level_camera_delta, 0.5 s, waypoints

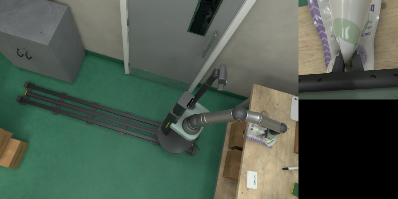R 1048 1767 332, 0 100 0, 36 0 93, 13. Base. Camera 1828, 6 94 32, 100 -7 0

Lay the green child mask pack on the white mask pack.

R501518499500501500563 B500500500
